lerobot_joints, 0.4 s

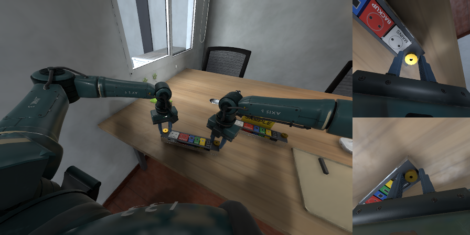R joints 97 9 -109 81 -80 73 -87, 478 3 808, 1 0 -100, -39 -92 0, 35. L joints 96 52 -107 104 -89 78 94, 453 246 808, 0 0 -100, -68 73 0, 35. Torso joints 291. Base. Head 24 40. Camera 107 34 1228, 70 31 -64, 41 -91 0
{"right_j1.pos": 97.4, "right_j2.pos": 9.3, "right_j3.pos": -109.4, "right_j4.pos": 81.4, "right_j5.pos": -80.0, "right_j6.pos": 73.1, "right_j7.pos": -87.3, "right_grip.pos": 32, "left_j1.pos": 95.9, "left_j2.pos": 52.0, "left_j3.pos": -106.7, "left_j4.pos": 104.0, "left_j5.pos": -89.2, "left_j6.pos": 77.7, "left_j7.pos": 94.1, "left_grip.pos": 31, "t1.pos": 290.7, "forward.pos": 0.0, "left.pos": 0.0, "turn_left.pos": 0.0, "pan.pos": 23.9, "tilt.pos": 40.1}

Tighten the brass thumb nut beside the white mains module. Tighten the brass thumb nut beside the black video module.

{"right_j1.pos": 96.1, "right_j2.pos": 9.8, "right_j3.pos": -107.3, "right_j4.pos": 81.5, "right_j5.pos": -81.7, "right_j6.pos": 74.7, "right_j7.pos": -123.5, "right_grip.pos": 20, "left_j1.pos": 96.4, "left_j2.pos": 51.7, "left_j3.pos": -107.4, "left_j4.pos": 104.0, "left_j5.pos": -89.2, "left_j6.pos": 77.8, "left_j7.pos": 130.7, "left_grip.pos": 20, "t1.pos": 289.8, "forward.pos": 0.0, "left.pos": -0.2, "turn_left.pos": 0.0, "pan.pos": 23.8, "tilt.pos": 40.1}
